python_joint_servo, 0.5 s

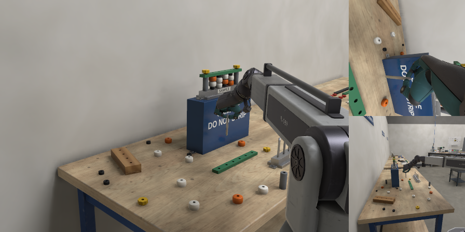R joints 58 91 167 29 -50 -89, 518 -634 163, 9 -57 -82, 99 15 1, 0, tips 18 38 103, 20 57 103, 7 32 72, -8 29 66, -17 31 59. Torso joints 670. Base. Camera 37 550 526, 50 -82 -27, -85 -52 0
arm.servo_j([1.012, 1.594, 0.167, 0.512, -0.865, -1.558])
arm.gripper.move(0.000)
arm.move_thumb(0.018, 0.038, 0.103)
arm.move_index(0.020, 0.057, 0.103)
arm.move_middle(0.007, 0.032, 0.072)
arm.move_ring(-0.008, 0.029, 0.066)
arm.move_little(-0.017, 0.031, 0.059)
torso.move(0.670)
base.move(0.000, 0.000, 0.000)

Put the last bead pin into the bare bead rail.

arm.servo_j([1.173, 1.585, 0.224, 0.612, -0.941, -1.726])
arm.gripper.move(0.001)
arm.move_thumb(0.020, 0.042, 0.101)
arm.move_index(0.020, 0.054, 0.102)
arm.move_ring(-0.009, 0.030, 0.065)
arm.move_little(-0.016, 0.031, 0.060)
